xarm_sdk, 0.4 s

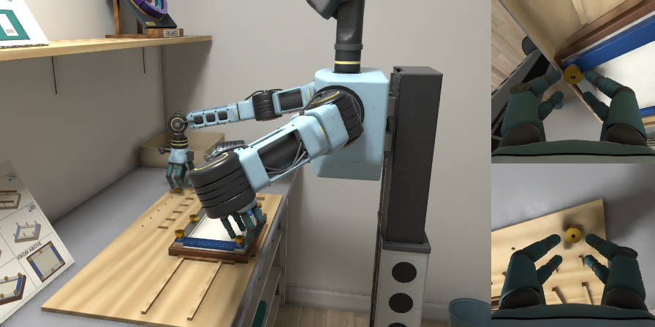R 601 -316 868, 0 0 -100, -26 -97 0, 34, tips 18 -25 131, 19 25 131, -19 26 131, -19 -25 131. L 283 96 898, -10 -18 -98, 87 -50 0, 33, tips 19 24 131, 19 -25 131, -19 -23 131, -19 23 131. Base. Camera 56 1143 1403, 20 -94 -29, -98 -21 0
right.set_servo_cartesian([601.1, -316.2, 867.5, -179.9, 0.0, -14.9])
right.set_gripper_position(260)
right.move_thumb(18.5, -25.3, 130.9)
right.move_index(18.6, 25.1, 130.9)
right.move_middle(-18.6, 25.7, 130.9)
right.move_ring(-18.6, -25.4, 131.2)
left.set_servo_cartesian([283.0, 95.6, 897.7, 179.9, 11.9, 59.9])
left.set_gripper_position(250)
left.move_thumb(18.6, 24.4, 130.9)
left.move_index(18.6, -24.6, 131.2)
left.move_middle(-18.6, -23.4, 130.9)
left.move_ring(-18.6, 23.3, 130.8)
base.move(0.0, 0.0, 0.0)

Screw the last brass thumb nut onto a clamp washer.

right.set_servo_cartesian([598.7, -316.2, 851.9, -180.3, -0.2, -14.9])
right.set_gripper_position(201)
right.move_thumb(18.5, -19.3, 130.9)
right.move_index(18.6, 19.1, 130.9)
right.move_middle(-18.6, 19.7, 130.9)
right.move_ring(-18.6, -19.4, 131.2)
left.set_servo_cartesian([295.9, 111.7, 937.8, 180.3, 10.9, 60.0])
left.set_gripper_position(246)
left.move_thumb(18.6, 23.9, 130.8)
left.move_index(18.6, -24.4, 131.2)
left.move_middle(-18.6, -23.6, 131.2)
left.move_ring(-18.6, 23.5, 131.2)
base.move(0.0, -0.1, 0.0)
